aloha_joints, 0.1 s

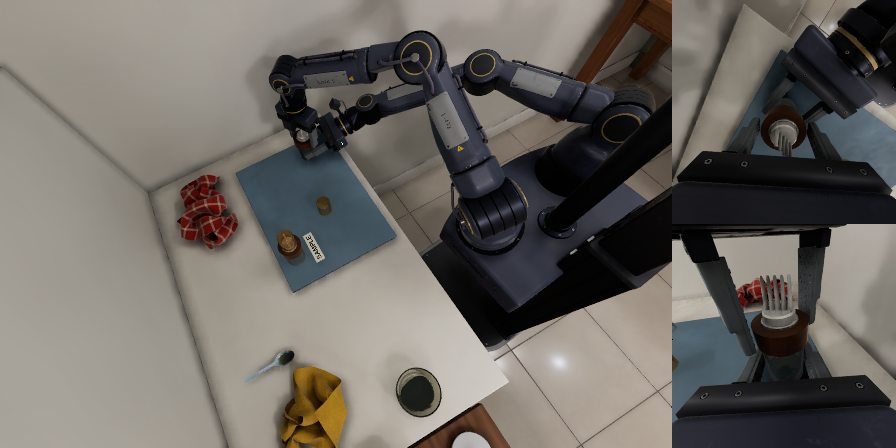R joints -22 99 45 38 18 18 87, 572 397 844, 20 94 -29, 98 -21 0, 51. L joints -15 61 -74 63 43 77 70, 571 395 892, 0 -1 -100, -92 -38 0, 68. Torso joints 458. Base. Camera -77 616 1667, 41 -17 -90, -54 -83 -9
[-0.253, 1.058, -1.292, 1.101, 0.745, 1.337, 1.213, 0.62, -0.377, 1.727, 0.786, 0.669, 0.312, 0.321, 1.516, 0.46, 0.458, 0.000, 0.000, 0.000]

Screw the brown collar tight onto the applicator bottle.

[-0.271, 1.095, -1.367, 1.112, 0.816, 1.354, 1.659, 0.62, -0.377, 1.728, 0.788, 0.668, 0.312, 0.321, 1.515, 0.36, 0.458, 0.000, 0.000, 0.000]
